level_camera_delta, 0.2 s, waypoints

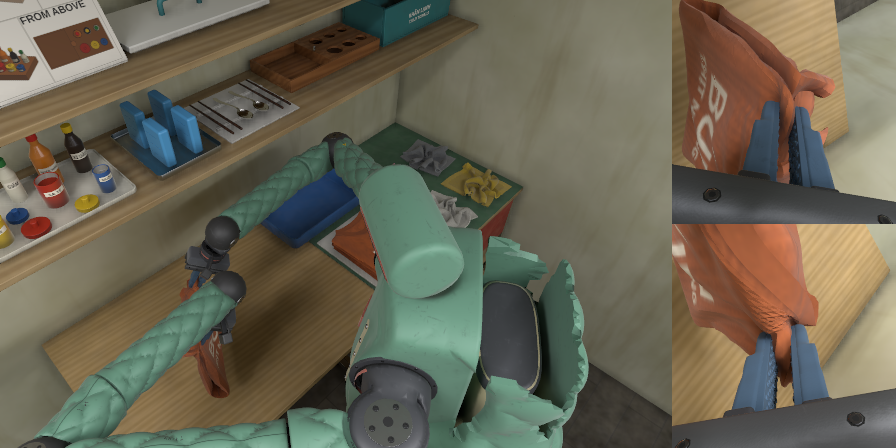R -394 1104 870, -49 87 -11, -85 -50 -19, 12. L -349 1105 688, -47 88 -10, -86 -48 -19, 9. Base. Camera 1440, 0 71 71, 100 0 0

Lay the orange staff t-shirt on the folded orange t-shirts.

R517493502500512503496 L497492499500512503497 B499499500
